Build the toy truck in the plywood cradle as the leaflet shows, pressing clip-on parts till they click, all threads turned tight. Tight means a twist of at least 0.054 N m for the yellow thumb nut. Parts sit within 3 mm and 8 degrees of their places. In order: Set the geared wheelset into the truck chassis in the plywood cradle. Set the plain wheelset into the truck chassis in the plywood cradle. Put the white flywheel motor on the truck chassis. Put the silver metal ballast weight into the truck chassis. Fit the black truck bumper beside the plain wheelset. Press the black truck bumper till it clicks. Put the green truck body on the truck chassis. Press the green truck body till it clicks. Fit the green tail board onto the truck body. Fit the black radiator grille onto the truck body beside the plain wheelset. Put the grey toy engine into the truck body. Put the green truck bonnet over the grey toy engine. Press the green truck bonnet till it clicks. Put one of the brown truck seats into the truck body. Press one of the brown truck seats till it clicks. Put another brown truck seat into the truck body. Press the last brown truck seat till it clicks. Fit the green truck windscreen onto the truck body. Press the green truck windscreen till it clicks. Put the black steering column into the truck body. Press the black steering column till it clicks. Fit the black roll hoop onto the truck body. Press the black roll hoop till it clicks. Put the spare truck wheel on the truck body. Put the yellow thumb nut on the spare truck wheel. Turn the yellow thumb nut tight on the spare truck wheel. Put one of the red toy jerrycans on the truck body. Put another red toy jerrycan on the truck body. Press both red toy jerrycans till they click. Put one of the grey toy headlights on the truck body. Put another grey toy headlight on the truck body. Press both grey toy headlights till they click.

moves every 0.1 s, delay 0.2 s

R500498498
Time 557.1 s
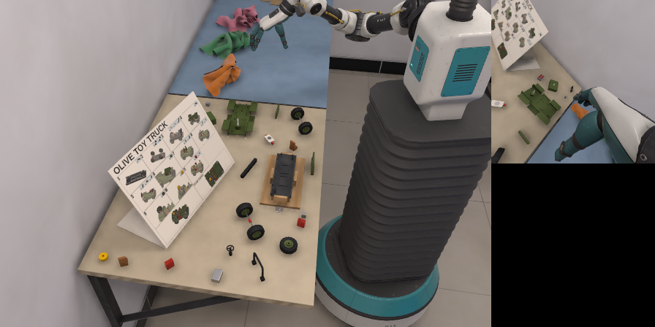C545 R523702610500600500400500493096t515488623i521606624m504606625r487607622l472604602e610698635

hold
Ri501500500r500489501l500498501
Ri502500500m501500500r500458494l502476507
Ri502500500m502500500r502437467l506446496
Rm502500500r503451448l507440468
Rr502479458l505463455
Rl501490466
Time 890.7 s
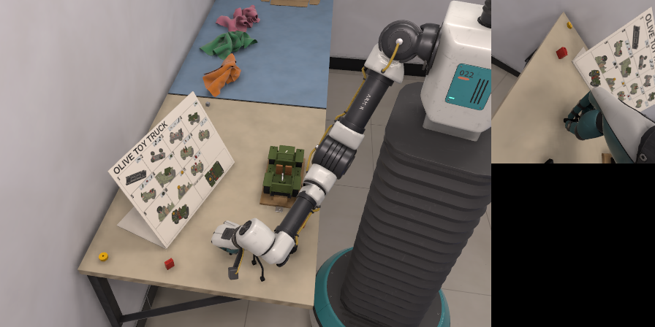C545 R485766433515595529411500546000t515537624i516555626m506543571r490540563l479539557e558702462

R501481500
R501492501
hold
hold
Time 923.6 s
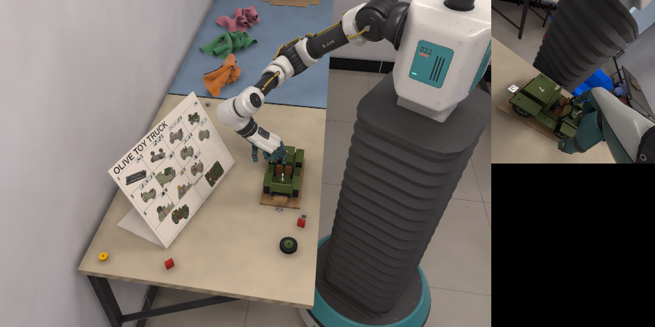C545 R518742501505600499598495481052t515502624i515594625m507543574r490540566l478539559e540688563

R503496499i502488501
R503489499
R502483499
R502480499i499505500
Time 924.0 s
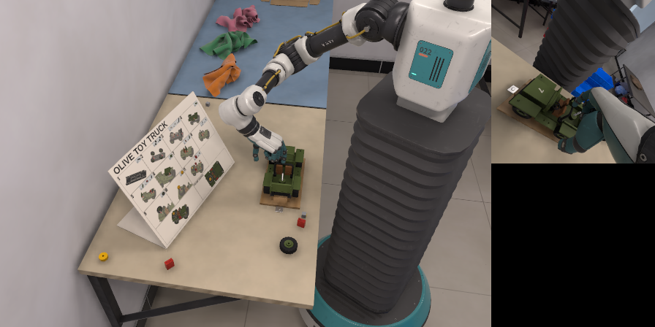C545 R518740501502600500598498480046t515502624i517583626m507543574r490540566l478539559e539685565

R502484499i498509499
hold
R501497499i499504499
hold
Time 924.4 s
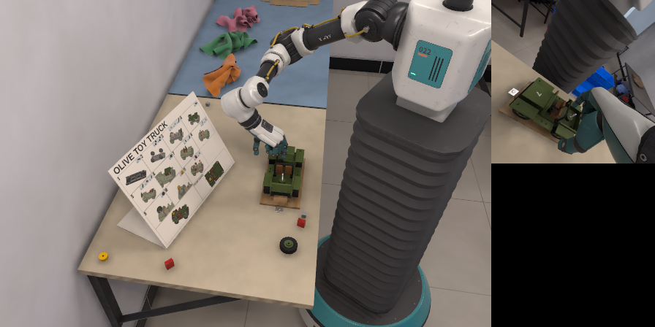C545 R519735501500600500598500481050t515502624i515590626m507543574r490540566l478539559e536679568

hold
R500500499
R500502499500499500500
hold
hold
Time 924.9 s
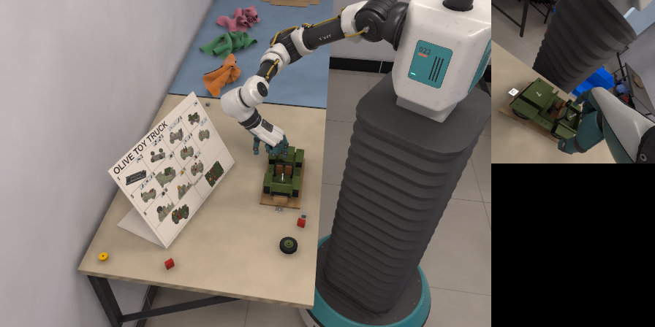C545 R518735501500600500598500481050t515502624i515591625m507543574r490540566l478539559e536679568

hold
R501505499
R501511499
R501514499
R500513500500500501500
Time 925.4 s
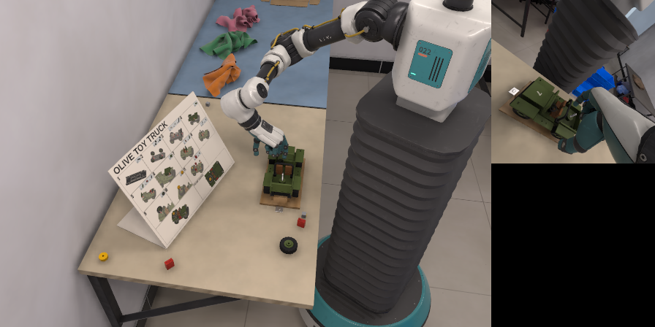C545 R518737501500600500598500481050t515502624i515591625m507543574r490540566l478539559e538683567

R500511500
R500510500
R500511499
R499514499
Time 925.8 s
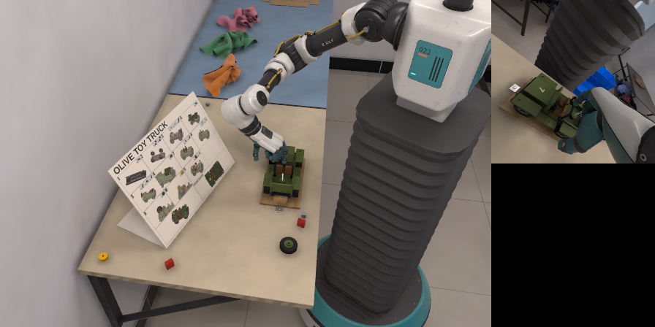C545 R518741501500600500598500482050t515502624i515591625m507543574r490540566l478539559e540686565

Ri501500501
R499513500
R499513499
R499512499i501498502
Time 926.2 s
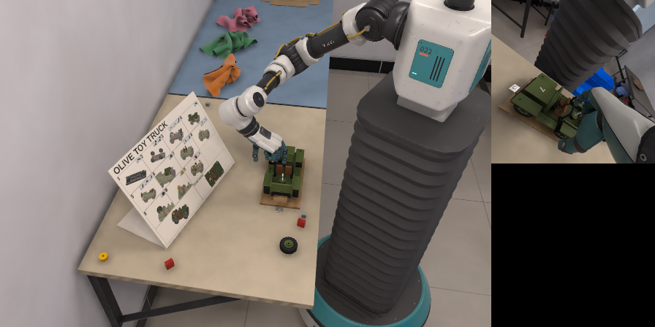C545 R518742502503600499598497482051t515502624i514593624m507543574r490540566l478539559e540688563

Ri501496502
R502512499i501495502
R503512499i502494502
Ri502493502
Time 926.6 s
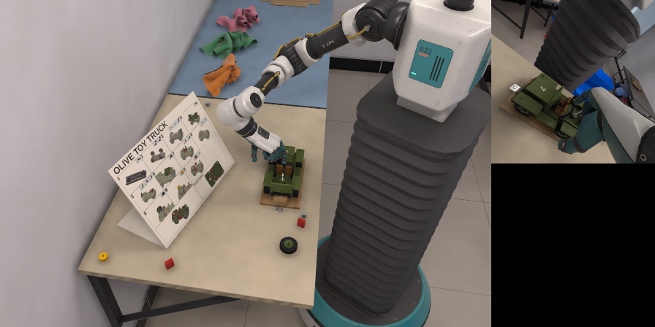C545 R517742502504600499598496482052t515502624i514595625m507543574r490540566l478539559e540688563

hold
Ri502494501
Ri502494500
R502509499i502493500
R503503499
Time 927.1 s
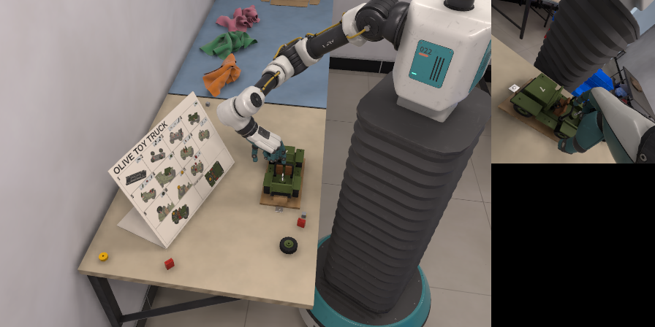C545 R518742501504600499598495482051t515502624i515593626m507543574r490540566l478539559e540688563

R504496499
R503488499i501494501
R502482499
R502480499i499503500
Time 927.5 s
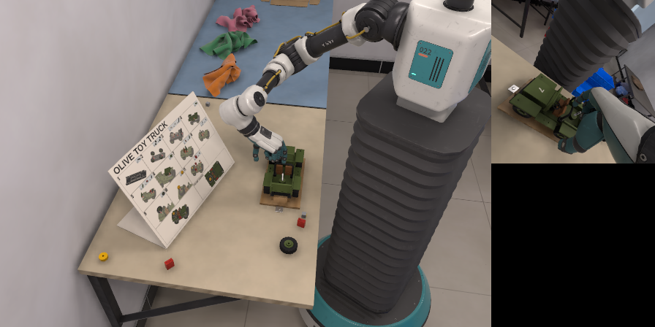C545 R518741501502600500598498481049t515502624i516588626m507543574r490540566l478539559e540687564

R502485499i499505499
R501492499
hold
hold
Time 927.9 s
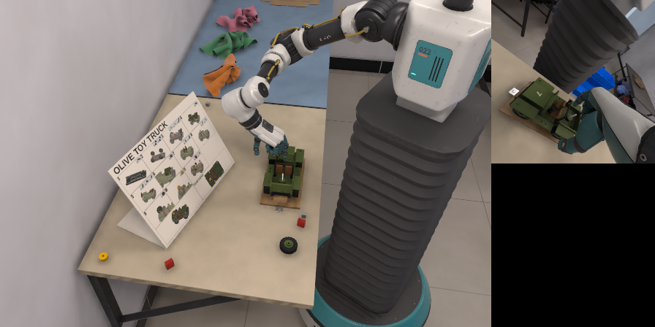C545 R519735501499600500598501481050t515502624i516590626m507543574r490540566l478539559e536680568

hold
R501500499
R501501499
hold
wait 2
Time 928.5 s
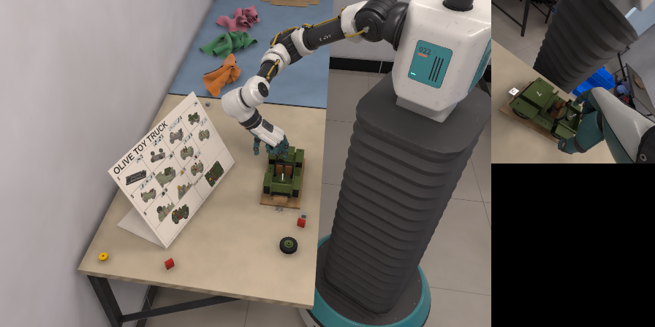C545 R519735501499600500598501481050t515502624i516591625m507543574r490540566l478539559e536680568

R500506499
R500512500
R501514500
R500513500
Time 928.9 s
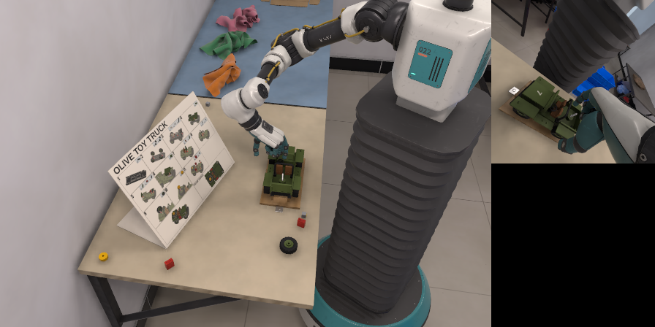C545 R518738501500600500598500481050t515502624i516591625m507543574r490540566l478539559e538683567

R500512499
R499510499
R499511499
R499514499i500500501
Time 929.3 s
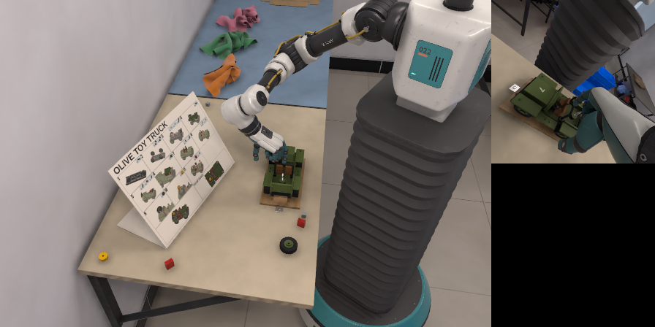C545 R518742502501600500598499482051t515502624i515591625m507543574r490540566l478539559e540687565

R499514499
R499514499
R499513499i500498502
Ri500497502
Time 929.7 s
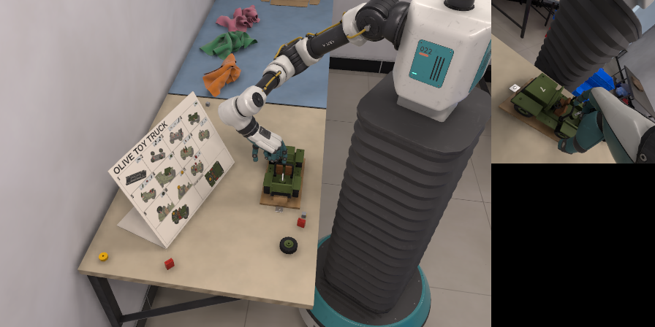C545 R518742502503600499598497482052t515502624i515593625m507543574r490540566l478539559e540688563

Ri500495502
hold
R503513498i501494501
Ri501493501
Ri501493500
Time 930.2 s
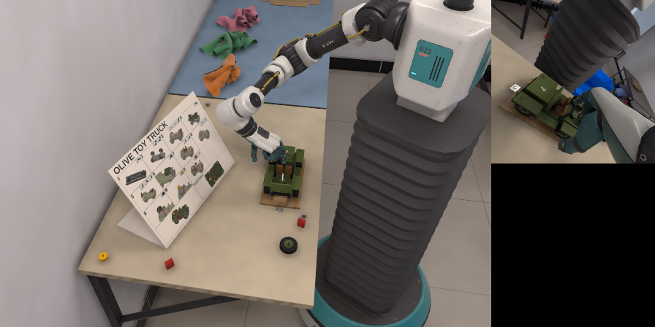C545 R517742502505600499598495483052t515502624i514595626m507543574r490540566l478539559e540688563

Ri501493500
hold
R501509499i501493501
R502503499
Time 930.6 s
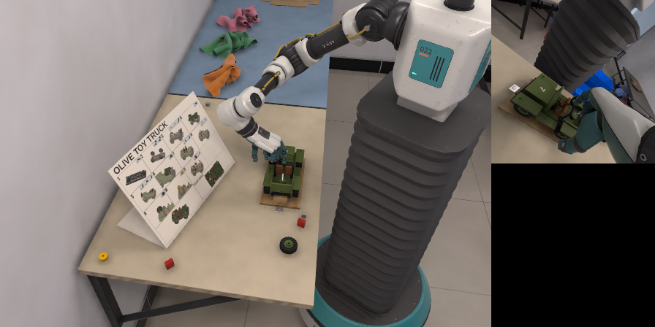C545 R518742502505600499598495483051t515502624i515593625m507543574r490540566l478539559e540688563

R503496498i500492502
R503488498
R503482499
R502480499i500503500
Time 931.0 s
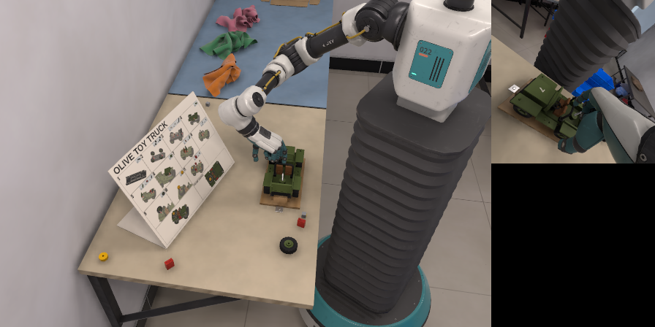C545 R518742501503600499598497482050t515502624i515591625m507543574r490540566l478539559e540687564

R501485499i500506499
R501492499
hold
R501499499500500499500
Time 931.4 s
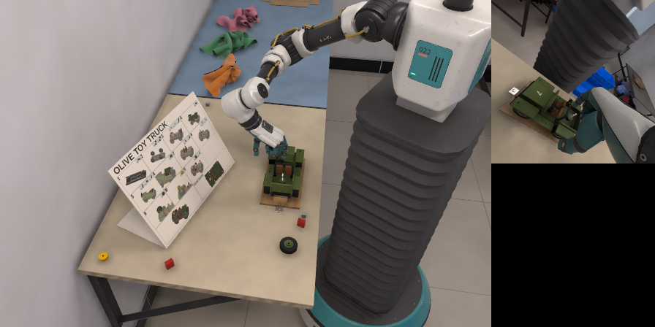C545 R518735501499600500598501481050t515502624i515590626m507543574r490540566l478539559e536679568

hold
hold
hold
Rt500499500i501503500m499500504
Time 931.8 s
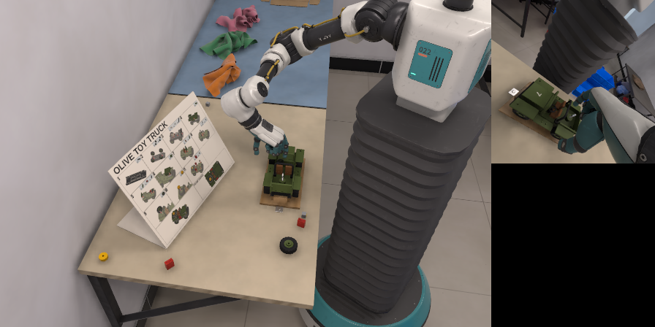C545 R519735501500600500598500481050t515502624i515591625m507543574r490540566l478539559e536679568

Rt500494500i504507500m499504522
Rt500489500i506511500m498525543
Rt500488499i506510499m499549543
Ri505507499m500549527
Rm502535506
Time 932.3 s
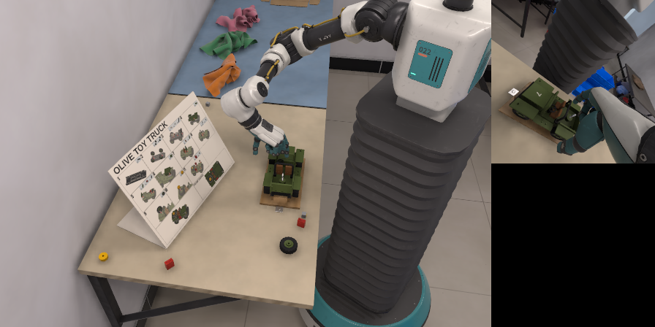C545 R519735501500600500598500481063t515496624i519599626m505549600r490540566l478539559e536679568

Rm502519500
hold
hold
B497499503
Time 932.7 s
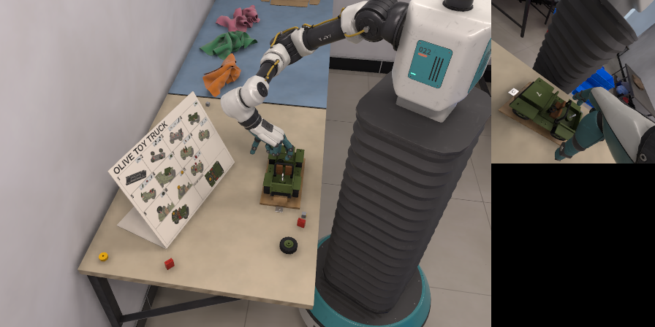C545 R519735501500600500598500481096t515488623i524606624m506602625r490540566l478539559e536679568

B489497514
B476494530
B464490546
B455487555
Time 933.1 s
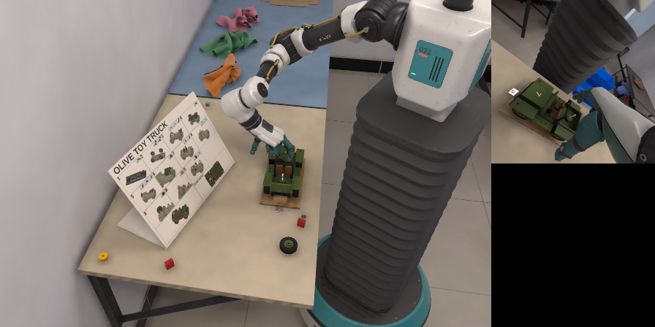C545 R519735500501600500599500484096t515488623i524606624m507606625r490540566l478539559e535679569

B453486557
B456487555
B463489547
B475493532
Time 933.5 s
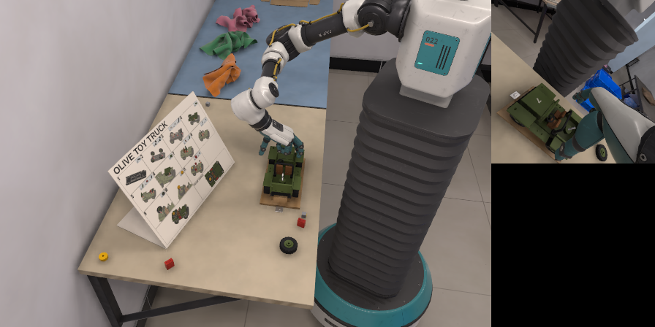C545 R528735503500600500600500500096t515488623i524606624m507606625r490540566l478539559e532679571

B489497515
hold
hold
hold
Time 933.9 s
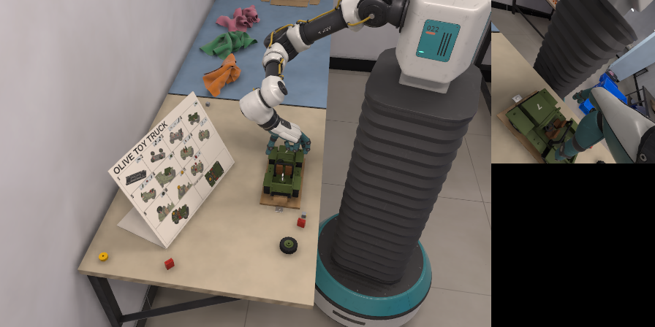C545 R531735504500600500600500508096t515488623i524606624m507606625r490540566l478539559e531681571

hold
hold
hold
hold
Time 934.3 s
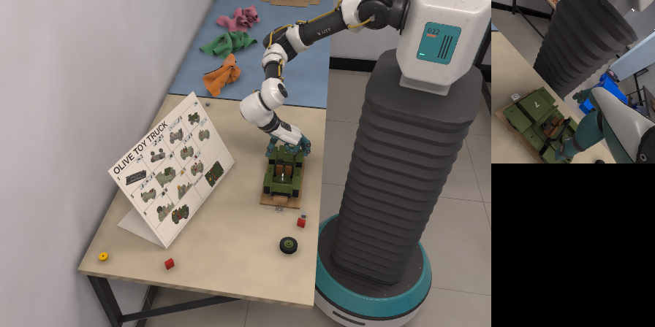C545 R531735502500600500600500508096t515488623i524606624m507606625r490540566l478539559e530679572

hold
hold
hold
hold
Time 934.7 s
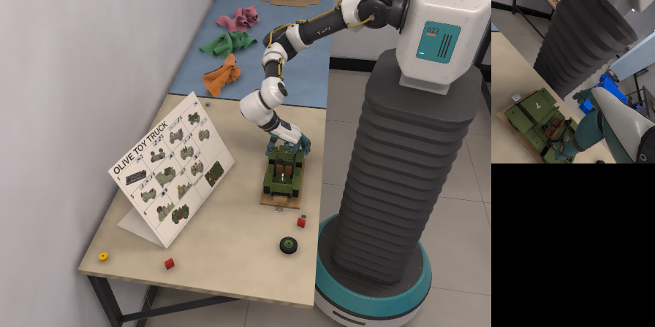C545 R531735503500600500600500507096t515488623i524606624m507606625r490540566l478539559e531679572

hold
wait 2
R500503489500503500500t500506501i500495501m500496500
R500507476500506500500t500516501i500484501m500488500
R501512461500510500500i500485501m500488500
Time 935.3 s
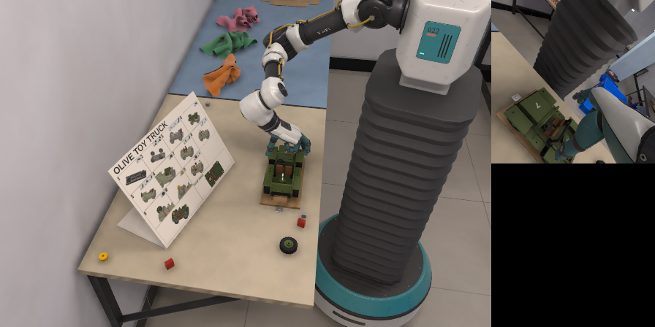C545 R531735503500600500600500507096t515488623i524606624m507606625r490540566l478539559e531679572

R501515452500512501500t500506500i500495500m500489500
R501517447500513501500t500503500i500498500m500495500
R501518446500514501500t500501500m500497500
R501518446501514501500
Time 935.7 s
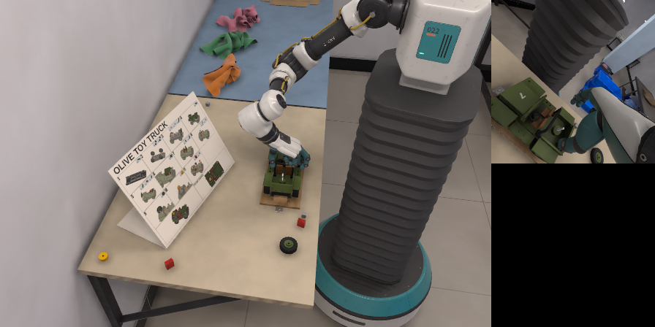C545 R531740490501600500600499495074t515503624i524591625m506593625r490540566l478539559e540695558

R500518446500514501500i500499500m500499500
R500517446500514501500
R500518447499514501500
R500517448499514501500
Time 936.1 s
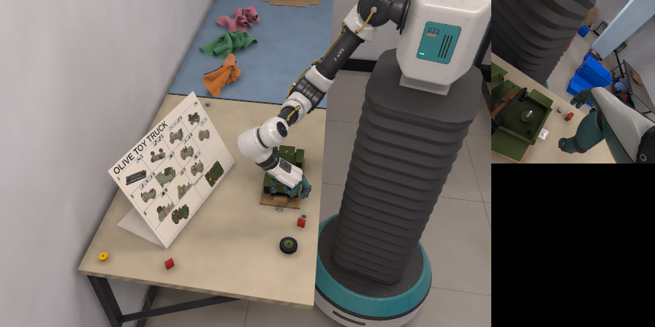C545 R530748465501600501597499474071t515504624i524590625m506590625r490540566l478539559e552705528

R500516452500513501500
R500513459500511501500
R500509470499508502500
R500504485
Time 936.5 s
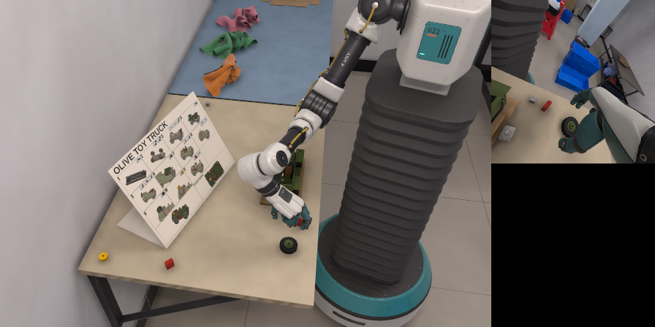C545 R529755447501600501591499459071t515504624i524590625m506590625r490540566l478539559e555702514

R500501495499502501500
hold
hold
R501498501
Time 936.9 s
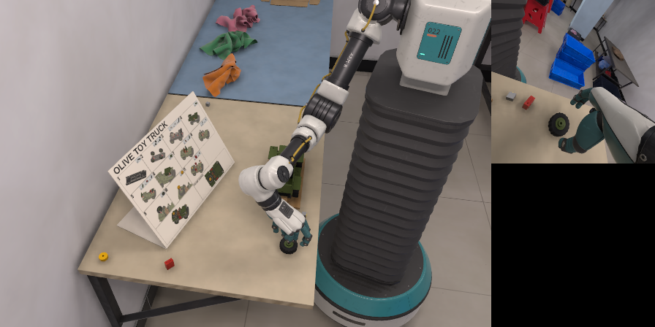C545 R529758439500600500588500452071t515504624i524589625m506590625r490540566l478539559e557700506

hold
hold
R501506501
R501513502
R501519502
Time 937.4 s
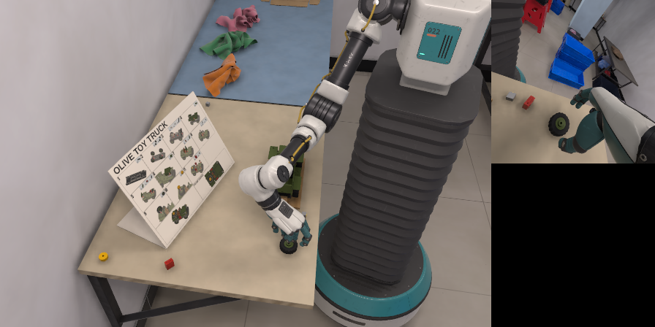C545 R529758439500600500588500452071t515504624i524589625m506590625r490540566l478539559e557700507

R501519501
R501517500
R501512500
R502507501
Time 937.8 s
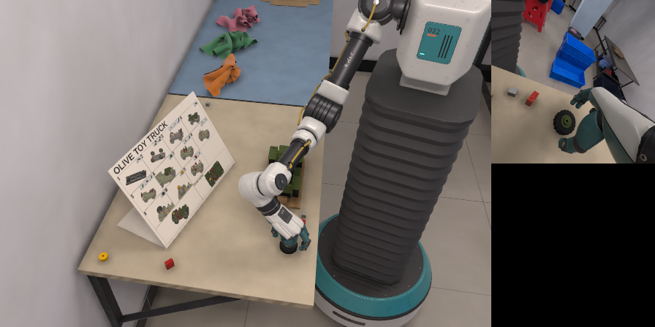C545 R529765439501600500588500452071t515504624i524589625m506590625r490540566l478539559e557699505

hold
hold
Rt500506500i500495500m500495500
hold
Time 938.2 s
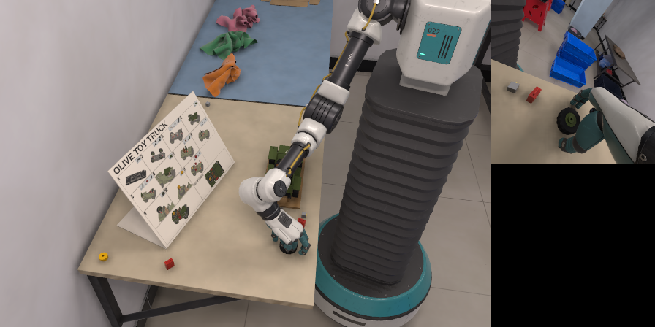C545 R529769439500600500588500452071t515504624i524589625m506590625r490540566l478539559e557698503

Rt500506500i500495500m500495500
Rt500505500i500495500m500495500
Rt500505500i500495500m500495500
Rt500504500i500495500m500495500
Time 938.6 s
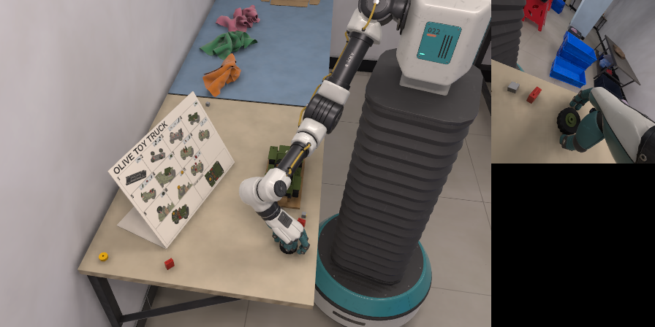C545 R529769439500600500588500452057t515511624i524583625m506583625r490540566l478539559e557698503

Rt500504500i500495500m500495500
Rt500504500i500495500m500495500
Rt499500500i500499500m500499500
Rt500507499i500498499m500498499r500500499
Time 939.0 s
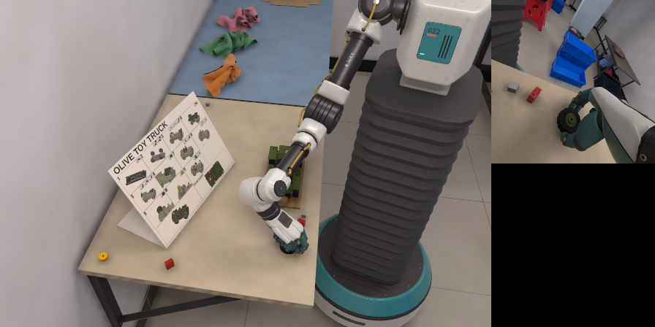C545 R529769439500600500588500452049t515514624i524578626m506578626r490540566l478539559e557698503

Rt501514498i499495499m500495498r500500497l501500497
Rt502518497i499492499m500492498
R501496501r500500497
R501487501t501517498i499491499m500491498r500500497l501501498
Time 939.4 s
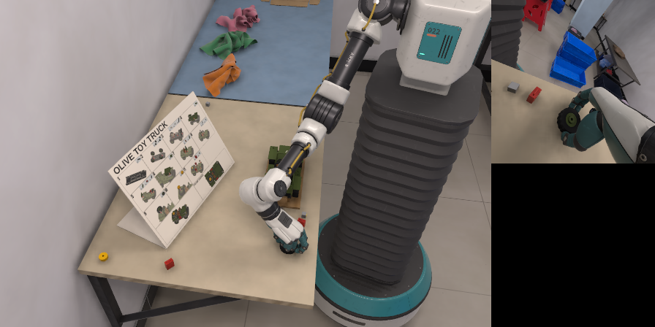C545 R529769439500600500588500452047t515516624i524578625m506578625r490540563l479539557e557698503

R501477501l501501498
R501471500i499491499r500500497l500500498
R501473500l500500498
R501482500r500501497l500500498
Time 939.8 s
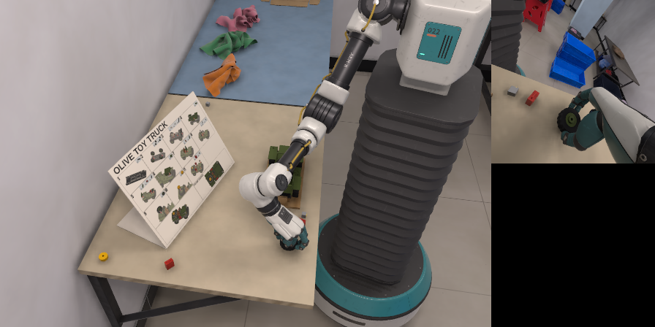C545 R529764439500600500588500452047t515516624i524577625m506577625r490540561l479540555e557699505

hold
Rt501518497l500501498
R501498500
Rr500501499
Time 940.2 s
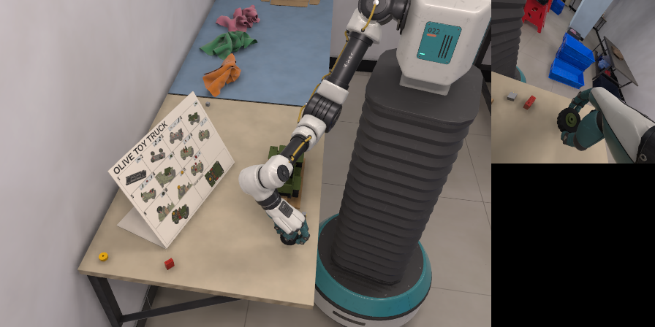C545 R529758439500600500588500452047t515516624i524577625m506577625r490541557l479541552e557700507

hold
hold
R502498502r499501499l500501500
hold
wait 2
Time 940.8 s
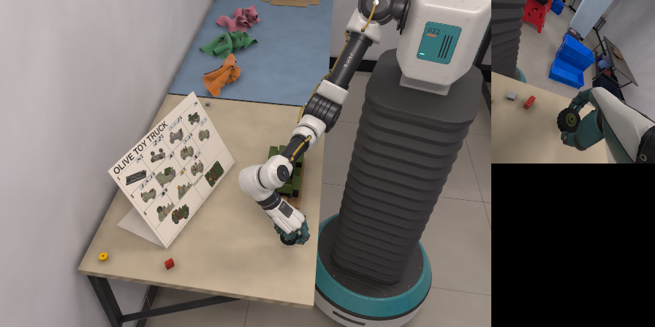C545 R529758439500600500588500452047t515516624i524577625m506577625r490542556l478542551e557700508

R501486505
R501476511500498501500
R499472528500495501500
R499477544501493500500
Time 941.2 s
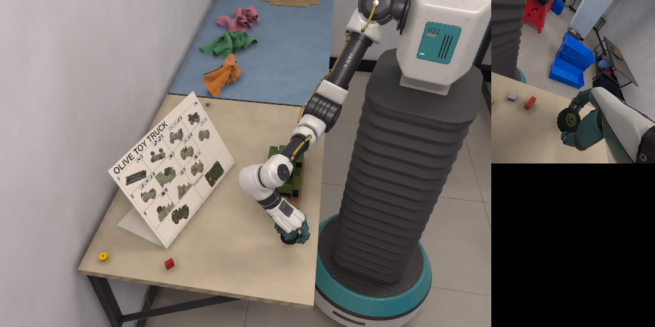C545 R529757440500600500588500452047t515516624i524577625m506577625r490542556l478542551e557701508

R498480555501491499500
R498482557501490499500
R498483558501490500500
R498483557502490500500
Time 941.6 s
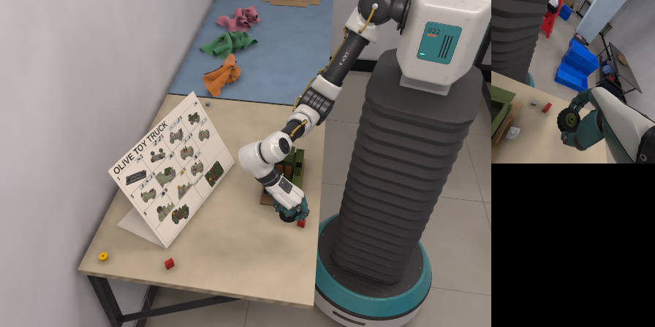C545 R529747455499600500591501460046t515516624i524577625m506577625r490542556l478542551e553704524

R498483556502490499500
R498484553501491499500
R499489543501492499500
R500494531501494499500
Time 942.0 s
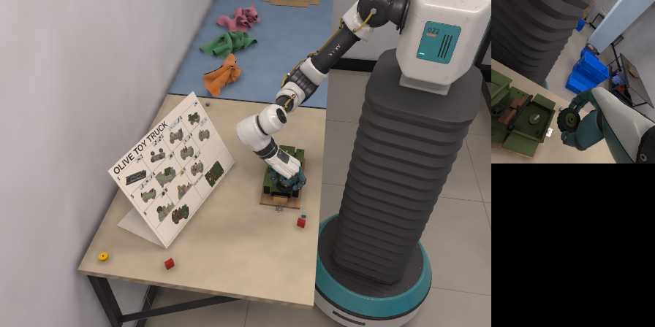C545 R528740480499600502597502475046t515516624i524577625m506577625r490542556l478542551e540696554

R500497515
hold
hold
R501499499
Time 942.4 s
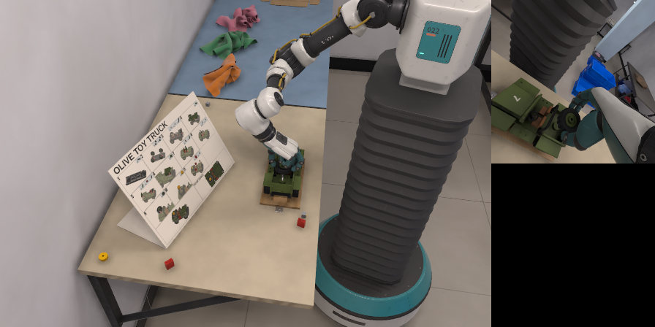C545 R528738491499600502598501481046t515516624i524577625m506577625r490542556l478542551e535689563

hold
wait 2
R500500500
hold
hold
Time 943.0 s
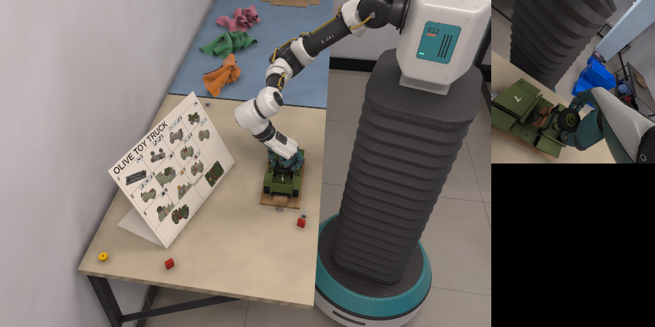C545 R528738491500600502598501481046t515516624i524577625m506577625r490542556l478542551e535690563

hold
R501499498500500501500
R501500497
R501505499
